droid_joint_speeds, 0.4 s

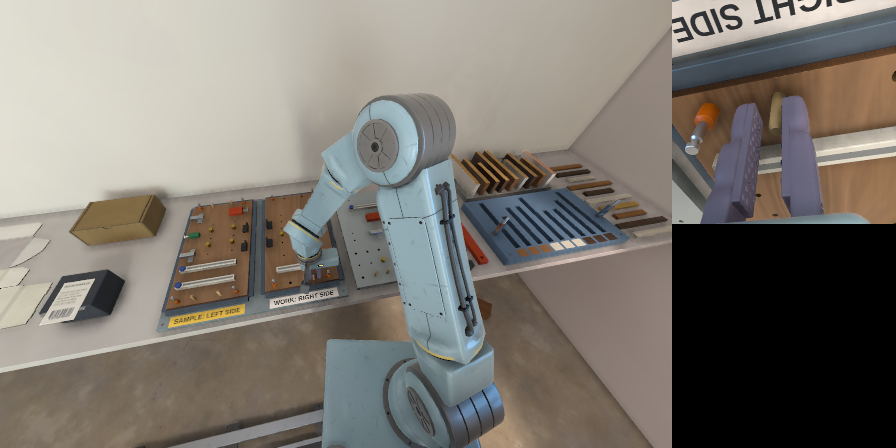R joints -23 33 23 126 -28 34 40, 348 266 37, -9 -1 -100, -21 98 1, 14. Torso joints 487. Base. Head 2 49. Camera 17 187 655, 65 2 -76, 3 -100 0

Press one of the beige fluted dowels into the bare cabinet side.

[-0.03, -0.04, -0.02, 0.02, -0.01, -0.02, 0.03, 0.70, 0.001, 0.000, 0.000, 0.000, 0.00, 0.00]
